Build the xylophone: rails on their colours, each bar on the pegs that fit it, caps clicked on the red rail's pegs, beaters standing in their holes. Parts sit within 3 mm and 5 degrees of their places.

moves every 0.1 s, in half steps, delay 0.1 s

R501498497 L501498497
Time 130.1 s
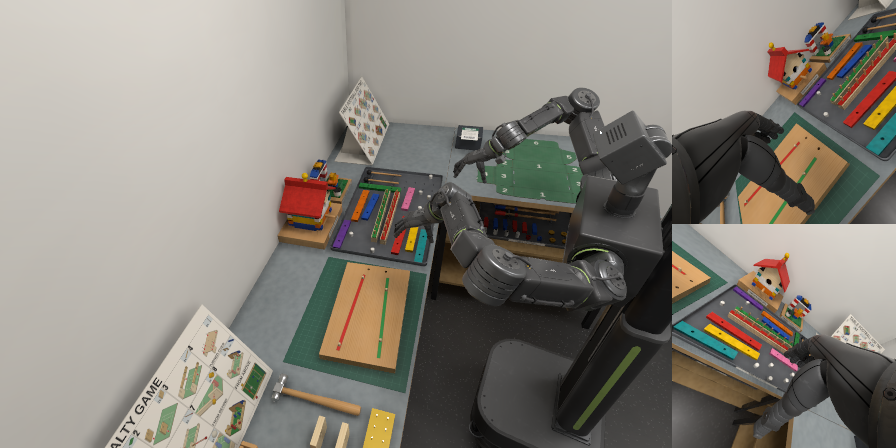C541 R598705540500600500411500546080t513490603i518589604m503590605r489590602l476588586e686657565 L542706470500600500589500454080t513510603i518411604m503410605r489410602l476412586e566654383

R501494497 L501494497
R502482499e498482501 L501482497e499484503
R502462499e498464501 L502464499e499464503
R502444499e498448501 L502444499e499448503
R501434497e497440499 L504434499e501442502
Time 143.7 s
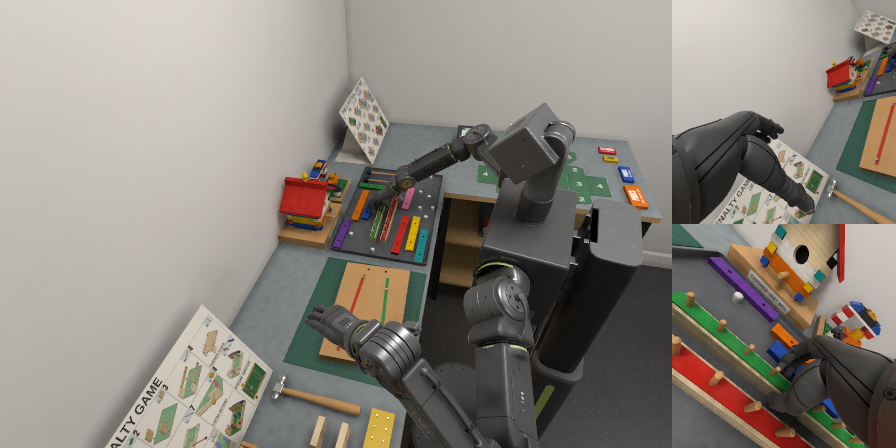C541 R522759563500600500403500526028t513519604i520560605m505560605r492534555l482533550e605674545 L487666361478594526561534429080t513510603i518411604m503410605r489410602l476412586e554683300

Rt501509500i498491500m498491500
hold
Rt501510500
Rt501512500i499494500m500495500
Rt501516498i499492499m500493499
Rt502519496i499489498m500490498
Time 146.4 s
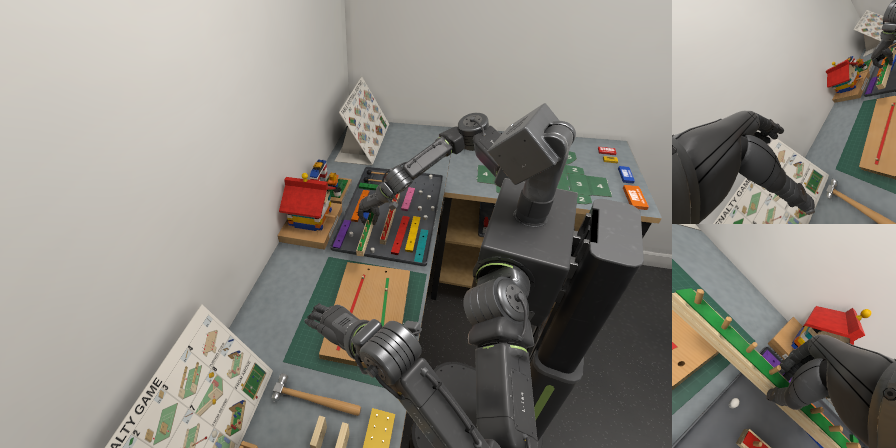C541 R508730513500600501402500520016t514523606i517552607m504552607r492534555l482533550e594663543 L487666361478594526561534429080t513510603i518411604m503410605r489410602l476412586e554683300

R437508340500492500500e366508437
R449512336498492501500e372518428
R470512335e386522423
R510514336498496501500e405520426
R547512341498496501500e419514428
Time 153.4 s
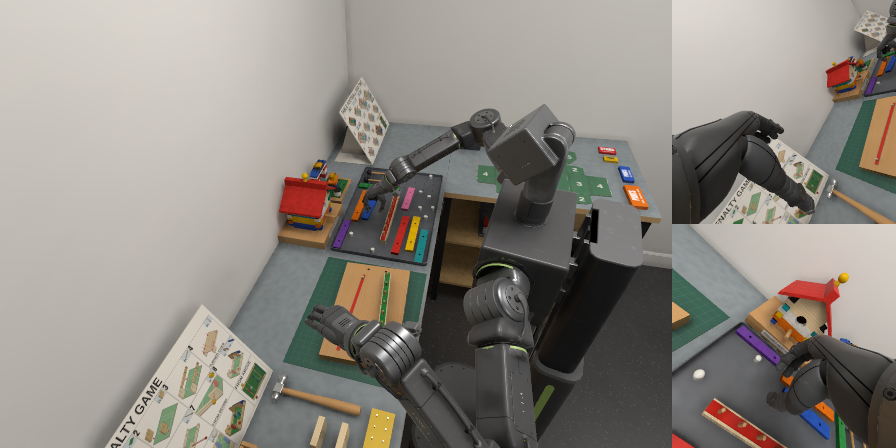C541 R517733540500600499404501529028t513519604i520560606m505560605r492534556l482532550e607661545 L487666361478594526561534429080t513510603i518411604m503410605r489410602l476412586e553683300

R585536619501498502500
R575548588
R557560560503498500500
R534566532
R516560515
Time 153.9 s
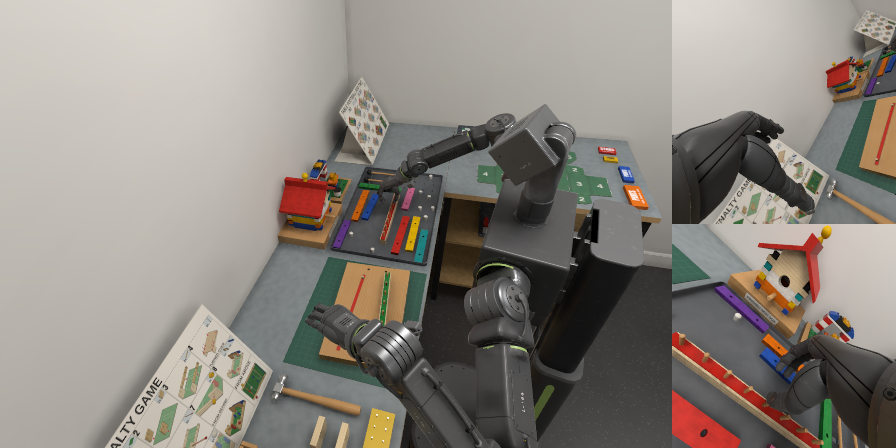C541 R532744561500600500404500528028t513519604i520560606m505560605r492534556l482532550e620667545 L487666361478594526561534429080t513510603i518411604m503410605r489410602l476412586e553683300

R506540505
hold
hold
hold
hold
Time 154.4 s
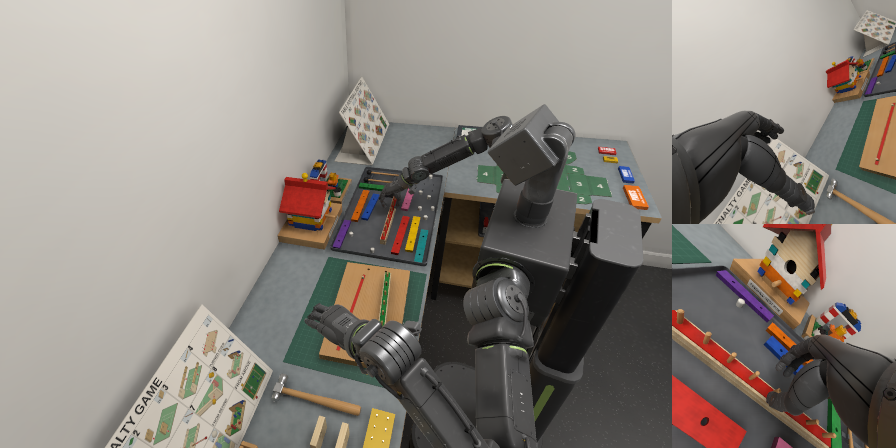C541 R533749562500600500404500528028t513519604i520560606m505560605r492534556l482532550e619668545 L487666361478594526561534429080t513510603i518411604m503410605r489410602l476412586e553683300

hold
hold
hold
R499498498
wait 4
R506518498
R508536497e496520498
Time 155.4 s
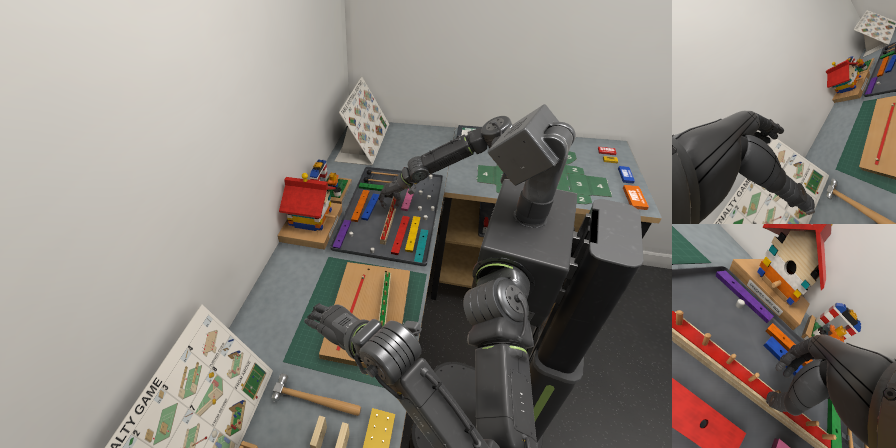C541 R532749561500600500404500528028t513519604i520560606m505560605r492534556l482532550e618668545 L487666361478594526561534429080t513510603i518411604m503410605r489410602l476412586e553683300

R508544497e496524498
R506540498498500501500
R503526500
R498512501
R496502501
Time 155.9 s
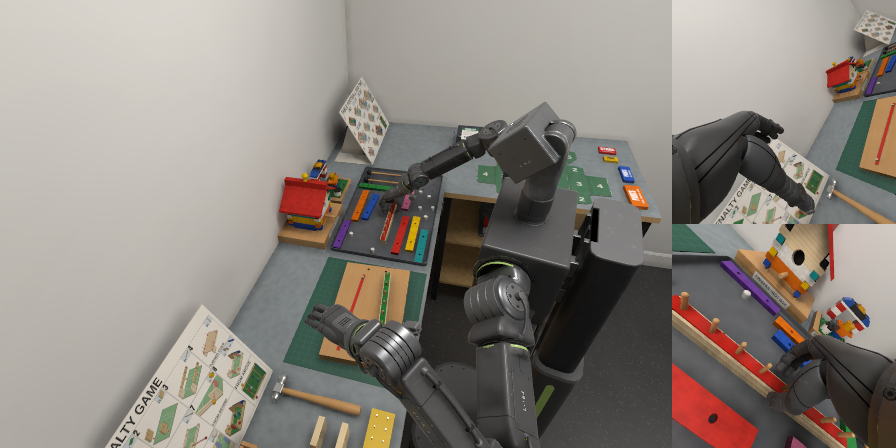C541 R533757561500600499404500528028t513519604i520560606m505560605r492534556l482532550e617672545 L487666361478594526561534429080t513510603i518411604m503410605r489410602l476412586e554682300

R494500502
R497504500
R502510499
R503512498
R504510499
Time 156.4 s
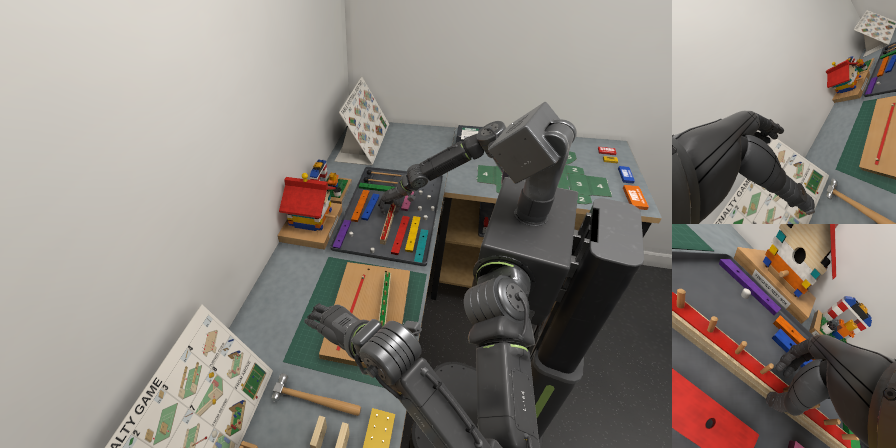C541 R532758561500600499404500528028t513519604i520560606m505560605r492534556l482532550e616672545 L487666361478594526561534429080t513510603i518411604m503410605r489410602l476412586e554682300

R503506500
hold
hold
hold
Rt500505500i497495500m498494500
Rt501509500i497491500m498491500
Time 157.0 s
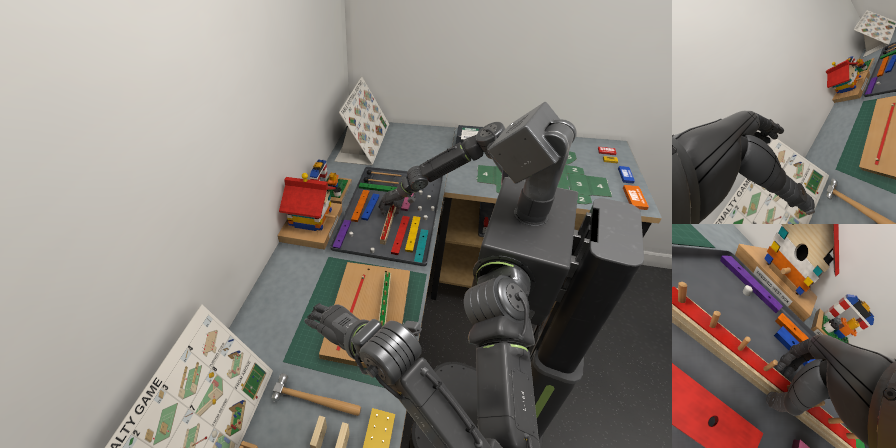C541 R532759561500600499404500528028t513519604i520560606m505560605r492534556l482532550e615673545 L487666361478594526561534429080t513510603i518411604m503410605r489410602l476412586e554682300

Rm499492500
Rt501507500
Rt501510499i500494498m500493498
Rt501514498i500494498m500492498
Rt501518497
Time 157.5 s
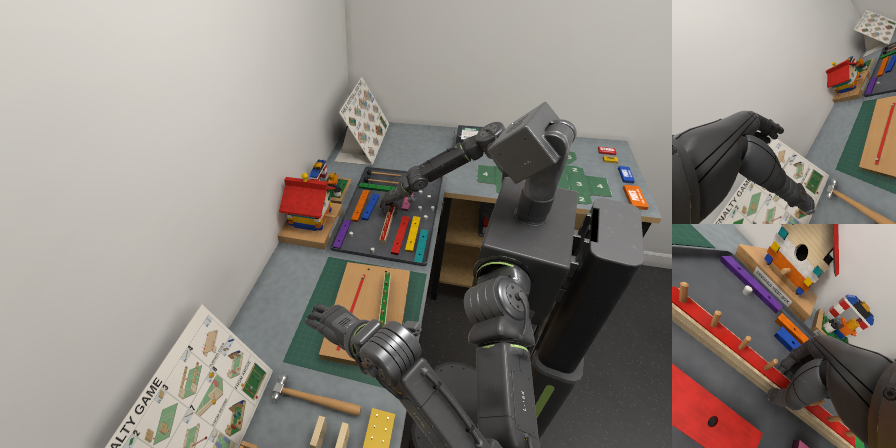C541 R532759561500600499404500528018t513523605i518554606m503554606r492534556l482532550e615673545 L487666361478594526561534429080t513510603i518411604m503410605r489410602l476412586e554682300

Rt502521495
Rt502524492
Rt502522492
hold
hold
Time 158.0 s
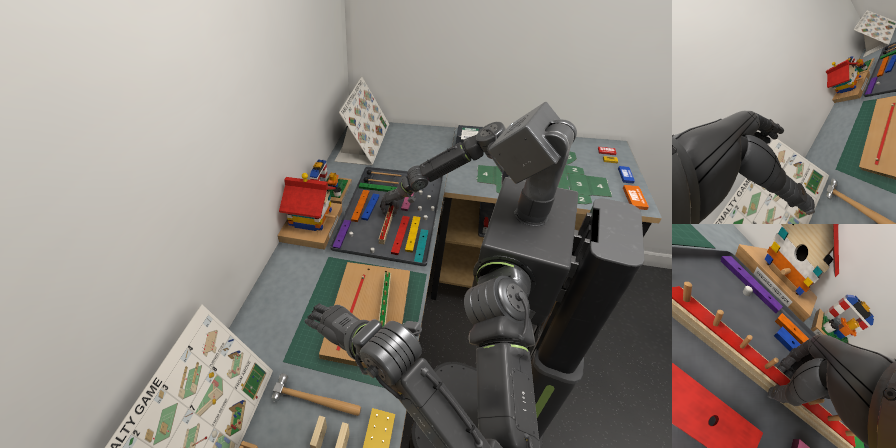C541 R532759561500600499404500528016t513526606i518556606m503555607r492534556l482532550e615673545 L487666361478594526561534429080t513510603i518411604m503410605r489410602l476412586e554682300

hold
R502476499
R502448499
R498416494
R497398482
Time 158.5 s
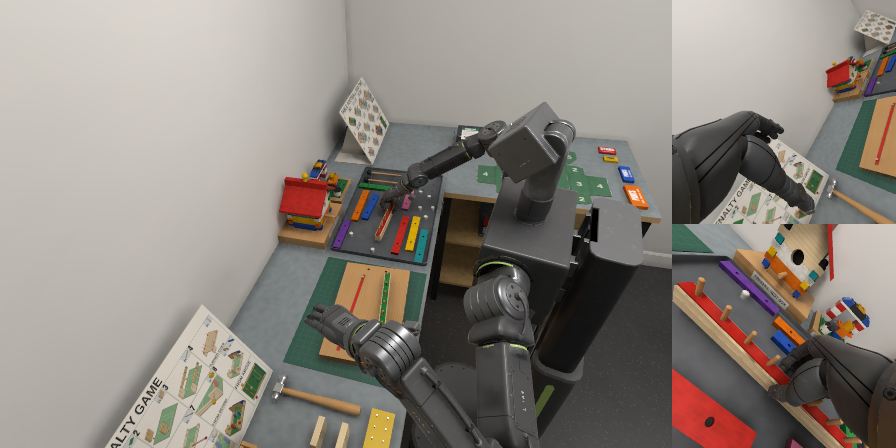C541 R532755561500600499404500528016t515527605i518557606m503556607r492534556l482532550e617672545 L487666361478594526561534429080t513510603i518411604m503410605r489410602l476412586e554682300

R488394457
R479404431
R466428393500498500500e488480504
R456452366e462486503
R450472345e435490503
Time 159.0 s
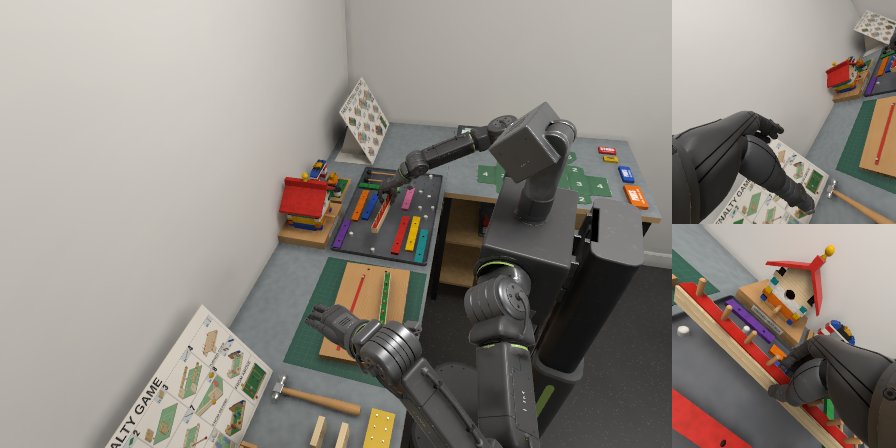C541 R528736549500600500404500527016t515527605i518557606m503556607r492534556l482532550e622667545 L487666361478594526561534429080t513510603i518411604m503410605r489410602l476412586e554682300

R447482338e414496501
R447488335e398498496
R449492334e383504490
R449496334e370504479
R449498334498498501500
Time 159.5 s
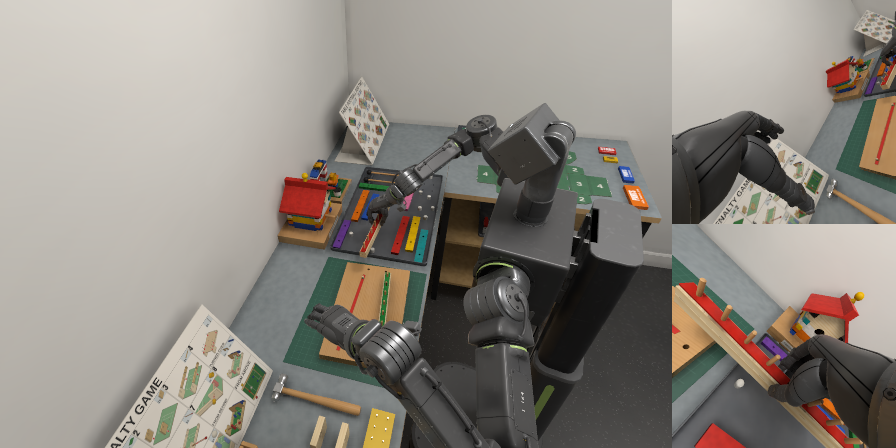C541 R515733512500600500404500527016t515527605i518557606m503556607r492534556l482532550e599666544 L487666361478594526561534429080t513510603i518411604m503410605r489410602l476412586e554683300

R447498335
R447500335e355516438
R449502334e356518423
R449504334500498500500e358514406
R450506335e359486388 Le496502501
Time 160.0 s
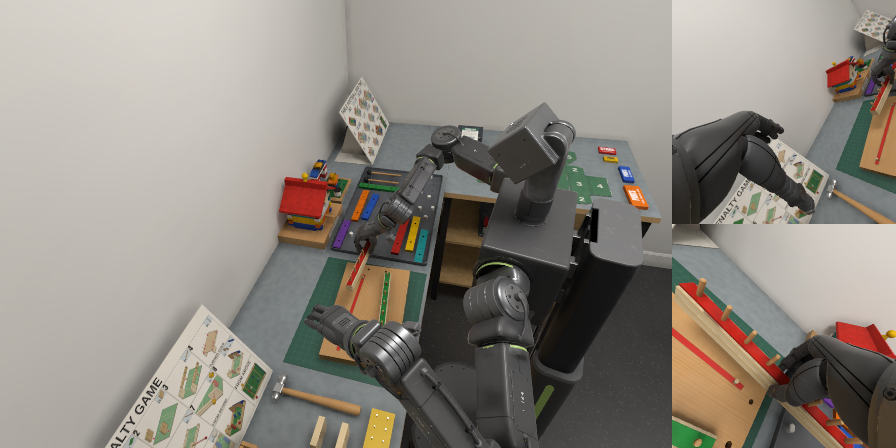C541 R503734477500600500404500526016t515527605i518557606m503556607r492534556l482532550e568669531 L486666361478594526561534429080t513510603i518411604m503410605r489410602l476412586e554682300

R451506340498498501500e369468370
R459512361e394466377
R467518388e424488397
R478526424
R489534451
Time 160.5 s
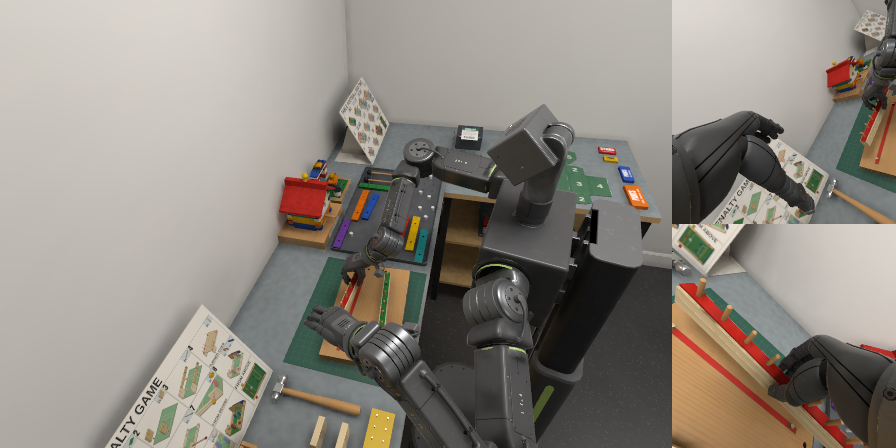C541 R494736451500600500403500526016t515527605i518557606m503556607r492534556l482532550e549665511 L486666360478594526561534429080t513510603i518411604m503410605r489410602l476412586e553683300

R494540475
R498544487
R500544493
R503540498
R503526500
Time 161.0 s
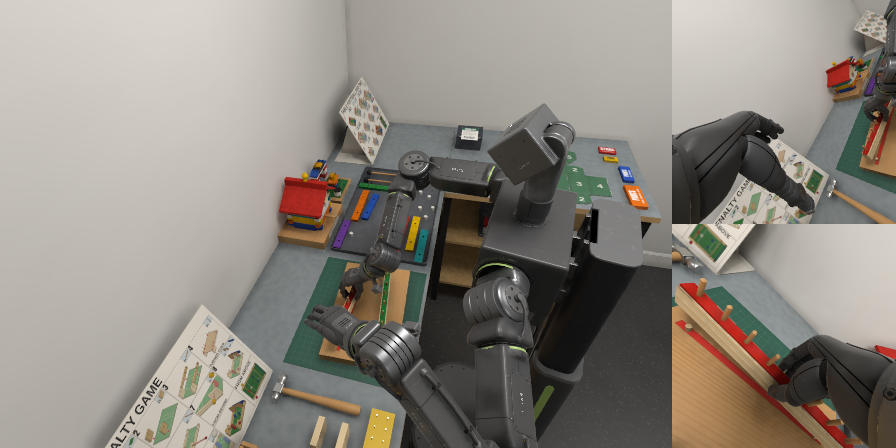C541 R493746446500600499403500526016t515527605i518557606m503556607r492534556l482532550e545672504 L486666361478594526561534429080t513510603i518411604m503410605r489410602l476412586e554683300

hold
hold
R503500500
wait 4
R504498502
hold
hold
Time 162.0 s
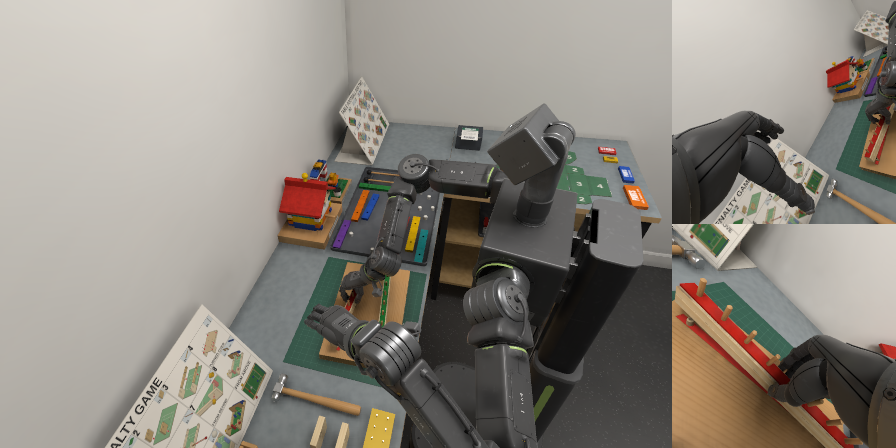C541 R493748446500600499403500526016t515527605i518557606m503556607r492534556l482532550e545674504 L487666361478594526561534429080t513510603i518411604m503410605r489410602l476412586e554683300

hold
R504500502
R502500503503496500500
R502502503e498492497
R502504503504494502500
R504504502502494503500
R504504502502492503500
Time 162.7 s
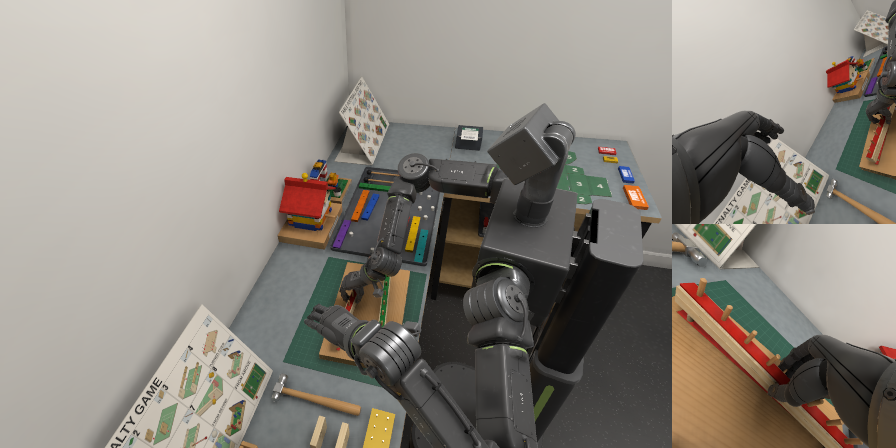C541 R493749446499600501403499523016t515527605i518557606m503556607r492534556l482532550e545673504 L487666361478594526561534429080t513510603i518411604m503410605r489410602l476412586e554683300

R504506502
R504508502
R503510500
R501512502
R503512500
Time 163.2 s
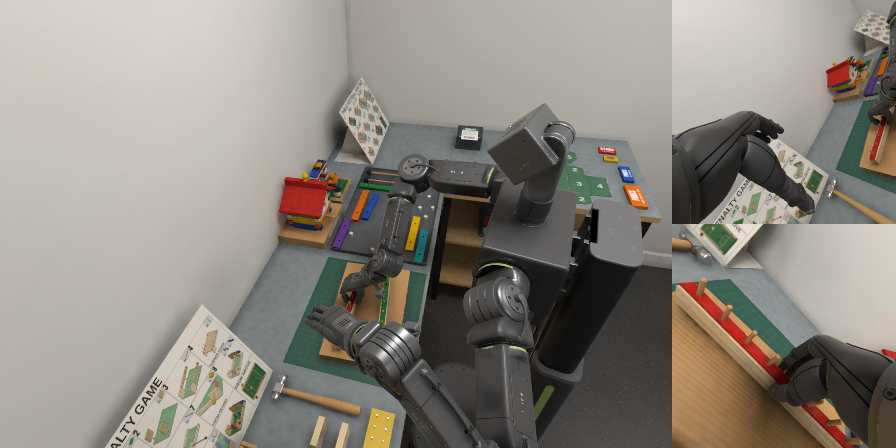C541 R493751446498600502402498520016t515527605i518557606m503556607r492534556l482532550e545674504 L487666361478594526561534429080t513510603i518411604m503410605r489410602l476412586e554683300

R503514500
R503512500
hold
hold
hold
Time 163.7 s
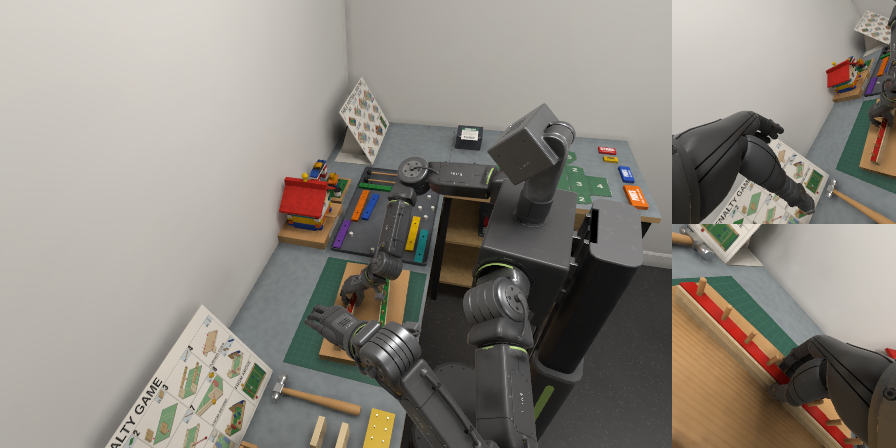C541 R493753446498600502402498520016t515527605i518557606m503556607r492534556l482532550e545676503 L487666361478594526561534429080t513510603i518411604m503410605r489410602l476412586e554683300

Rt496487499i500506500m500507500
Rt496480498i500509500m500511500
Ri500511500m500512500
Ri500505500m500506500
Rt499500500i500498499m500498499
Rt499506501m501496498
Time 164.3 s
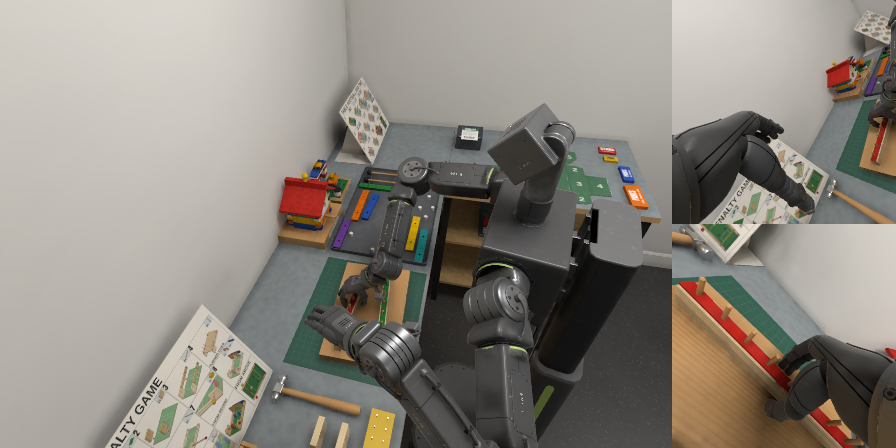C541 R493753446498600502402498520045t511509603i518567606m503567607r492534556l482532550e545676503 L487666361478594526561534429080t513510603i518411604m503410605r489410602l476412586e554683300

Rt499508501i500496499m501496498
hold
Rt500503500
hold
hold
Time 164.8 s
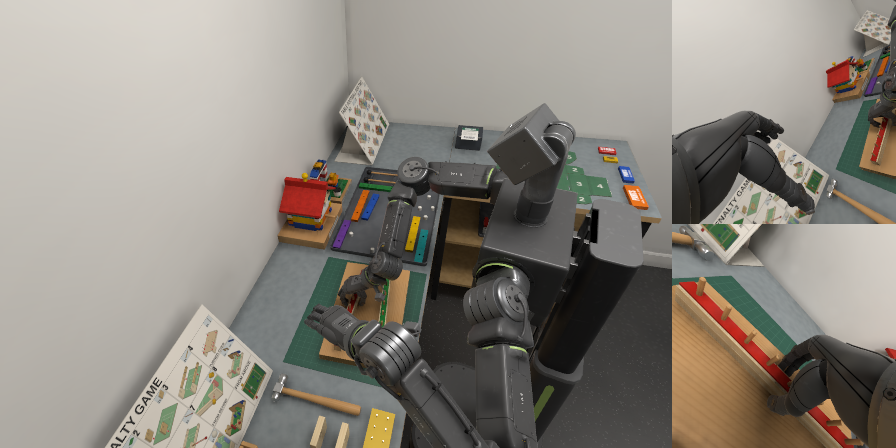C541 R493753446498600502402498520033t510517604i518562605m504562605r492534556l482532550e545676503 L487666361478594526561534429080t513510603i518411604m503410605r489410602l476412586e554683300

R503474500t502498500i502502500m502502500
R504448505
R506420518e508442524
R510412540t501499500
R516428582500498500500
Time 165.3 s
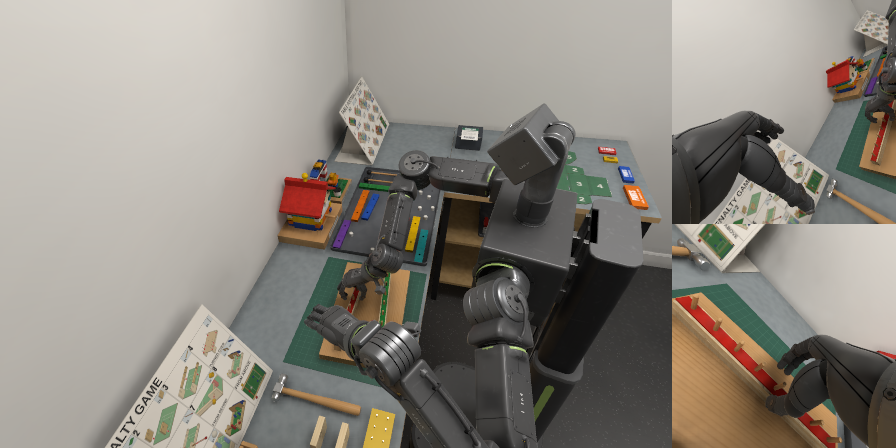C541 R494743449498600502402498520036t512515604i520564605m506564605r492534556l482532550e547668507 L487666361478594526561534429080t513510603i518411604m503410605r489410602l476412586e554683300

R523454625e570452598
R529474653500498500500e590462608
R531486666500498500500e604470607
R533488669e611476597
R532490671502498499500e616480586
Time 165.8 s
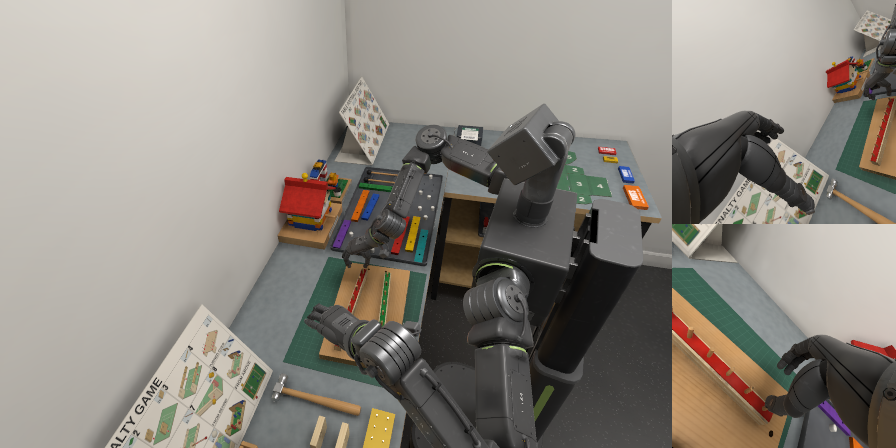C541 R499736479498600502402497519037t512515604i520564605m506564605r492534556l482532550e565660528 L487666361478594526561534429080t513510603i518411604m503410605r489410602l476412586e554683300

R533490669502498499500e620482575
R533490669e618486562
R536492670501498502500e622500554
R543494669e623516546
R552496668500502500500e622522537
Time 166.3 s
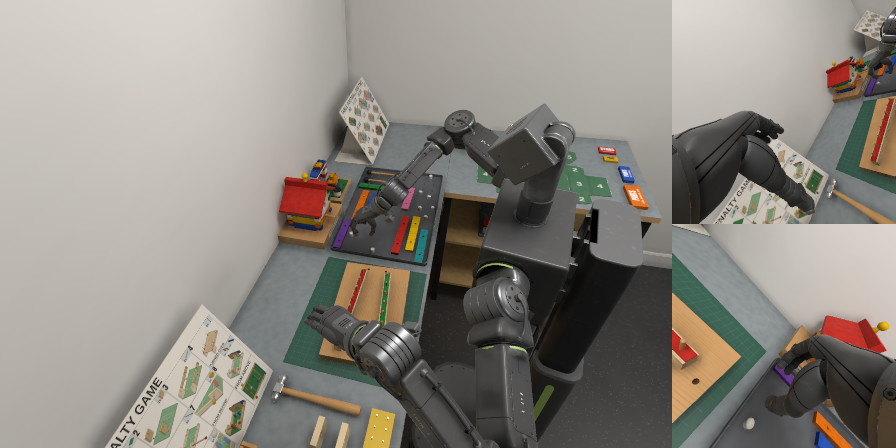C541 R505734511498600502401498517037t512515604i520564605m506564605r492534556l482532550e585658540 L487666361478594526561534429080t513510603i518411604m503410605r489410602l476412586e554683300

R560496665500504500500
R569498660500508500500e607520517
R577500657500510500500
R586502653499510498500
R591504649500510497500
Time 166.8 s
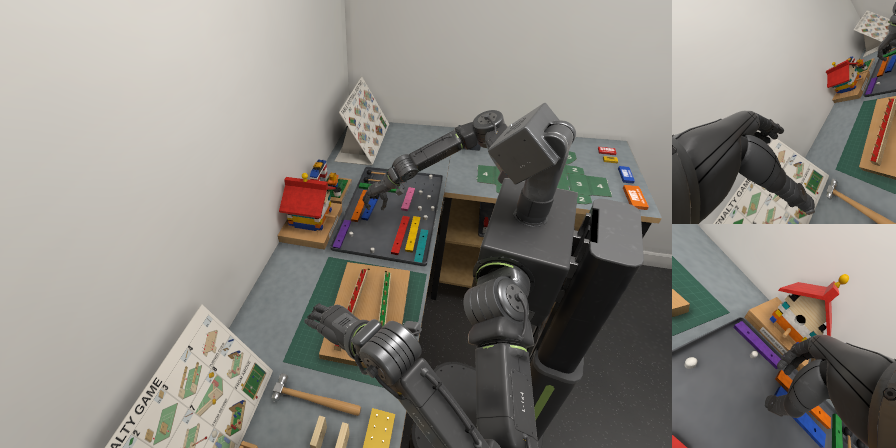C541 R519734545498600501402498521037t512515604i520564605m506564605r492534556l482532550e610663545 L487666361478594526561534429080t513510603i518411604m503410605r489410602l476412586e554683300

R599506643500510497500
R605508639499510498500
R613510633499510498500
R614514624500510500500
R604524607502508499500
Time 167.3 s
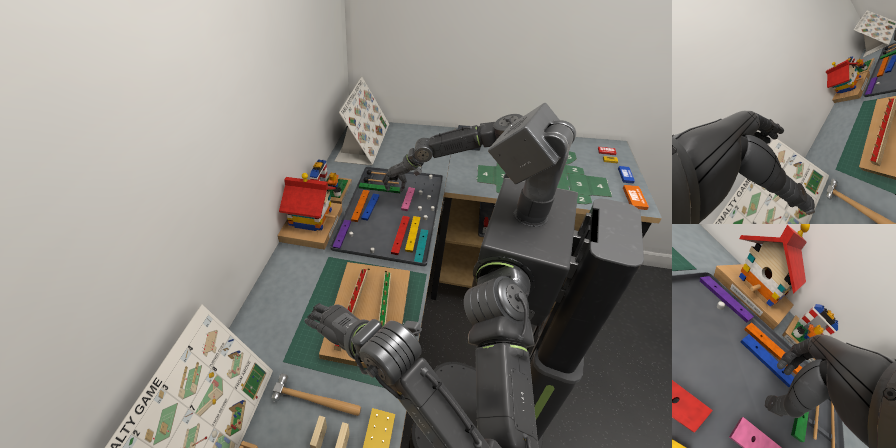C541 R540736574499600500404499529037t512515604i520564605m506564605r492534556l482532550e627666544 L487666361478594526561534429080t513510603i518411604m503410605r489410602l476412586e554683300

R586538586502506499500
R557558557
R533572535
R516572515500502500500
R508564507e468510507
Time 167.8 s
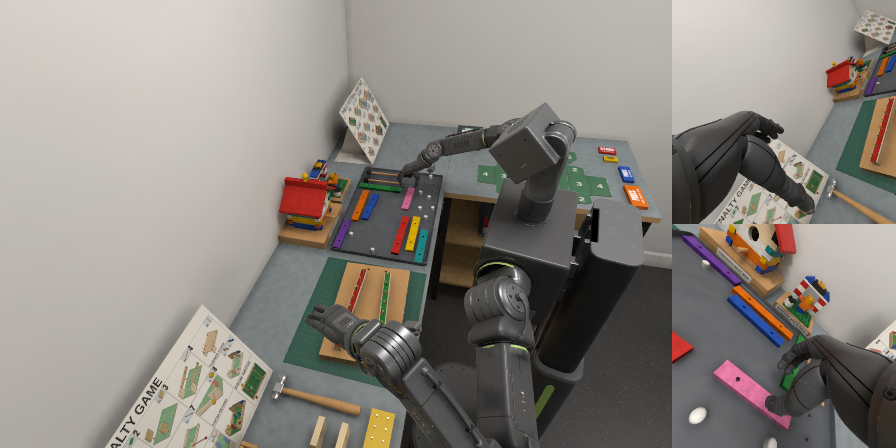C541 R554747589500600500405500532037t512515604i520564605m506564605r492534556l482532550e630669543 L487666361478594526561534429080t513510603i518411604m503410605r489410602l476412586e554683300

R504542502e480508503
Re487502502
R502506499
hold
hold
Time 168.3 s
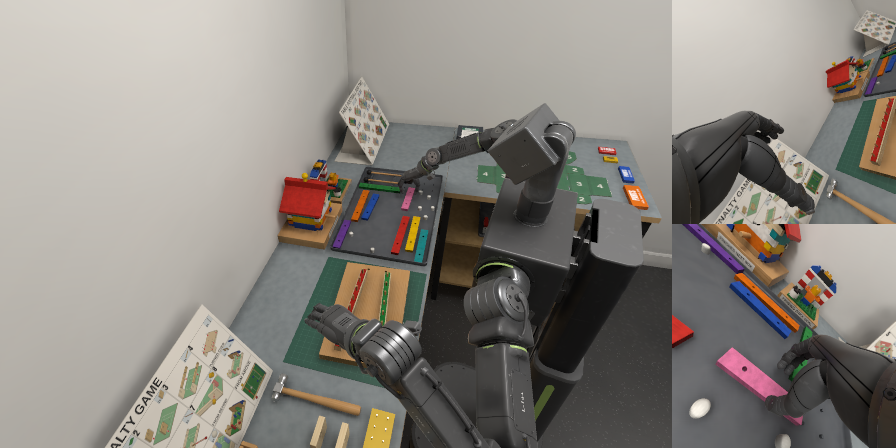C541 R555754589500600500405500532037t512515604i520564605m506564605r492534556l482532550e626671544 L487666361478594526561534429080t513510603i518411604m503410605r489410602l476412586e553683300

hold
hold
hold
R500498497
R499498496
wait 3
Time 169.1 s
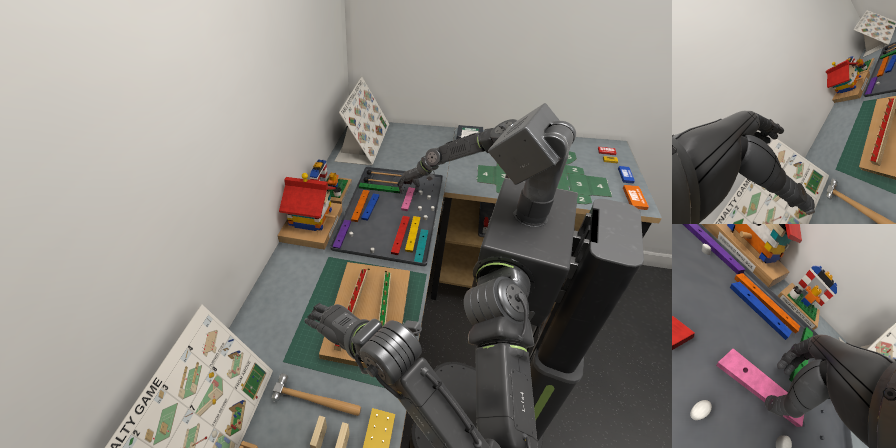C541 R554754589500600500405500532037t512515604i520564605m506564605r492534556l482532550e626671544 L487666361478594526561534429080t513510603i518411604m503410605r489410602l476412586e553683300

R502516499
R502532499502500499500
R500542500
R500540500
R502526499
hold
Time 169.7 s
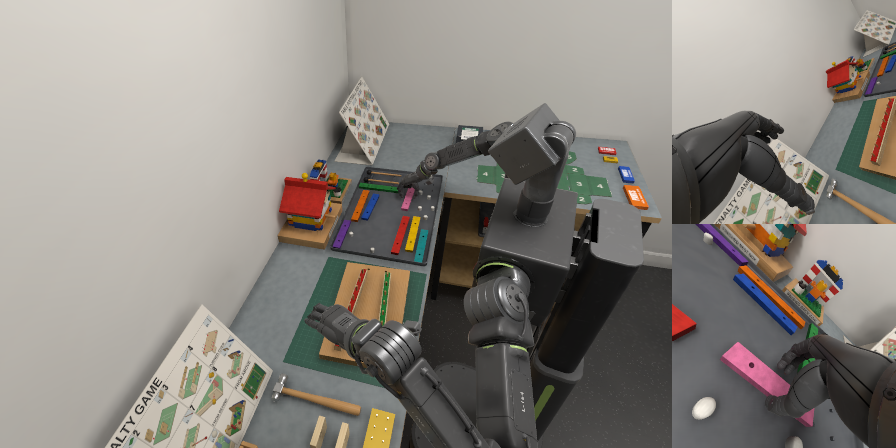C541 R554760589500600500405500532037t512515604i520564605m506564605r492534556l482532550e623674544 L487666361478594526561534429080t513510603i518411604m503410605r489410602l476412586e553683300

hold
R502500499
hold
hold
Rt501511500i498489500m498489500
hold
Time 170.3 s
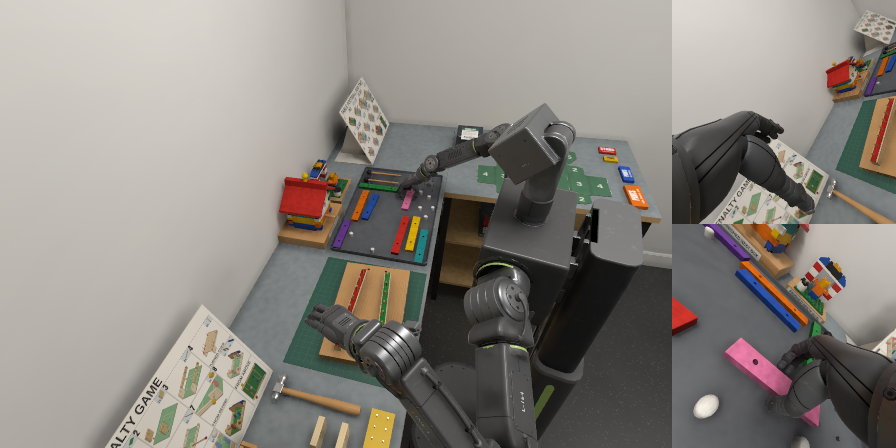C541 R554762589500600500405500532036t512515604i520564605m506564605r492534556l482532550e623675544 L487666361478594526561534429080t513510603i518411604m503410605r489410602l476412586e553683300

Rt501509500
Rt501508500i499493499m499494499
Rt502513499i499491498m499491498
Ri499488497m500489496
Ri499487496m500488495
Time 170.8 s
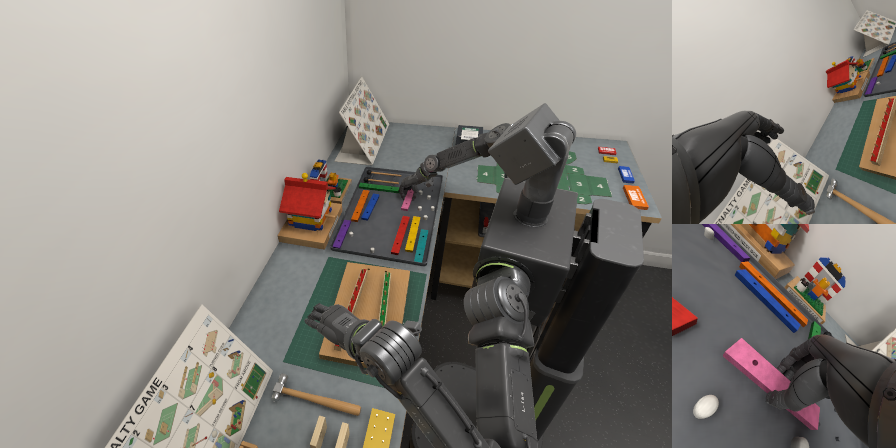C541 R554761589500600500405500532023t513519606i517555606m503555606r492534556l482532550e623674544 L487666361478594526561534429080t513510603i518411604m503410605r489410602l476412586e553683300

Ri500486496m501488495
Ri500486495m502489494
hold
hold
R502476499
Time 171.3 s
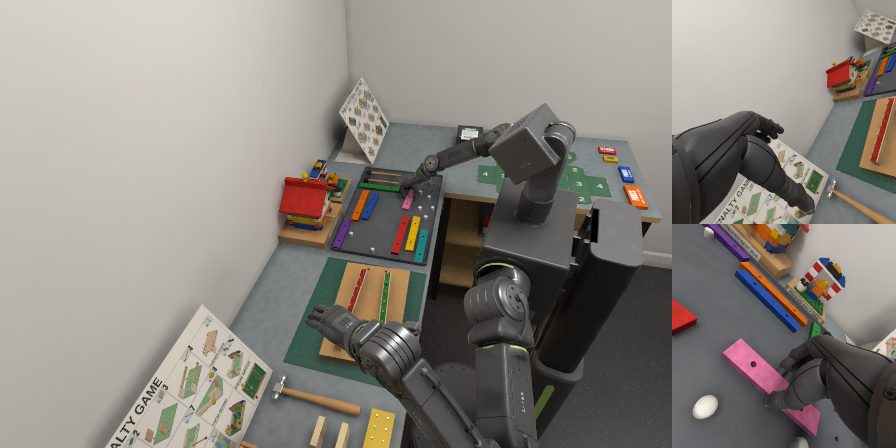C541 R554761589500600500405500532022t514516607i518551605m504550604r492534556l482532550e623674544 L487666361478594526561534429080t513510603i518411604m503410605r489410602l476412586e553683300

R503452498
R501420494500496500500
R496402488500490500500
R487398470500478500500
R480406453500462500500
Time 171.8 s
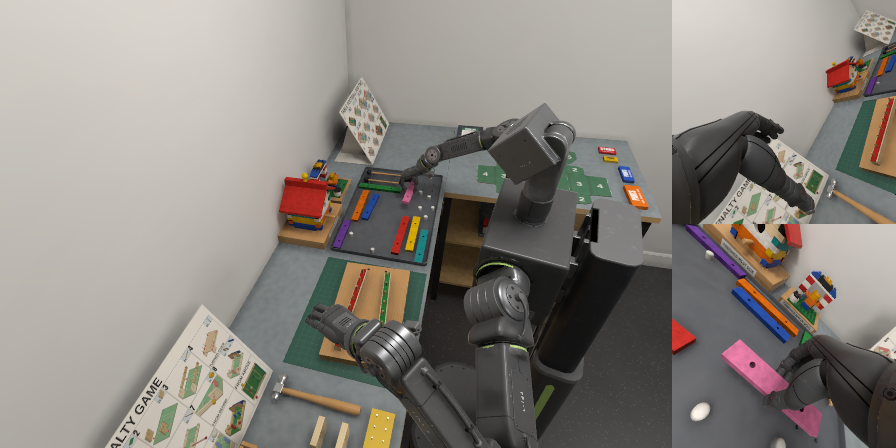C541 R554748588500600500404500529022t515515607i518551605m505550603r492534556l482532550e628670544 L487666361478594526561534429080t513510603i518411604m503410605r489410602l476412586e553683300

R470424433500446500500
R462444419500434500500
R458462409498426501500
R456476403498422501500
R455484396498422501500
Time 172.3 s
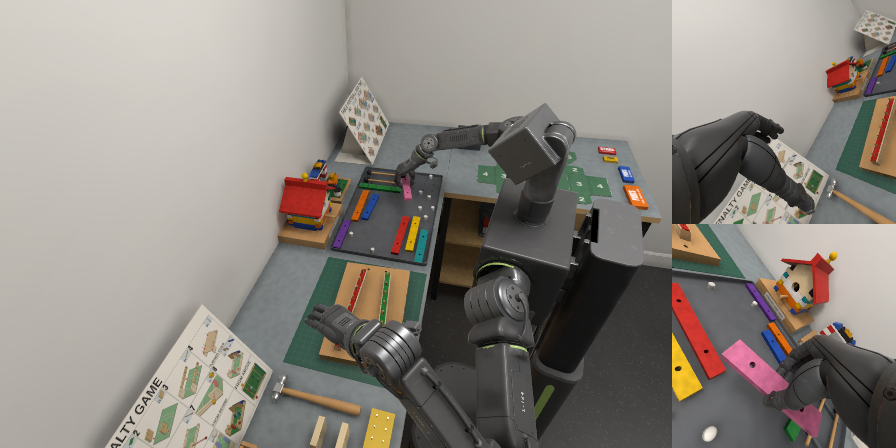C541 R547735573500600501401501488022t515515607i518551605m505550603r492534556l482532550e631668543 L487666361478594526561534429080t513510603i518411604m503410605r489410602l476412586e553683300

R454486387498424501500
R456486371498428501500
R459484354498434501500e460494507
R465486339498448501500e469492505
R471488333498462501500e471490504
